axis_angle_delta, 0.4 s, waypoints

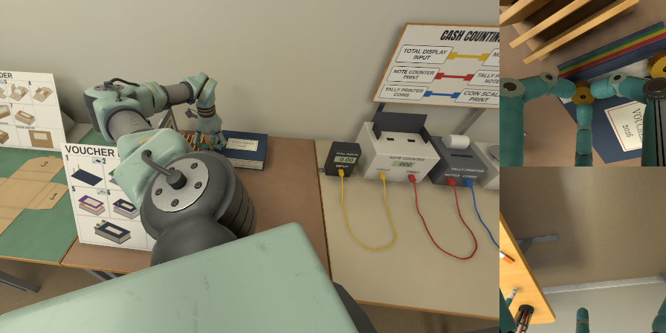R 245 -707 199, 0 0 -100, 90 44 0, 142, tips 0 -101 134, 88 51 134, -88 50 134. L 112 723 67, 0 0 -100, 35 94 0, 19, tips 0 18 131, 15 -9 131, -16 -7 132. Base. Head 72 47. Camera 46 76 643, 21 64 -74, 95 -32 0

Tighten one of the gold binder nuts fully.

right position: 0.1 0.0 0.0; rotation: 1.00 0.02 0.01 0.1; index: -0.1 -0.1 0.1; middle: -0.1 0.0 0.0
left position: 0.0 0.0 0.1; rotation: -0.01 0.01 1.00 4.4; gripper: 0.5; thumb: 0.0 0.1 0.0; index: -0.1 0.0 0.0; middle: 0.1 0.0 0.0
base: 0.0 0.0 -0.1
head: -0.2 0.0
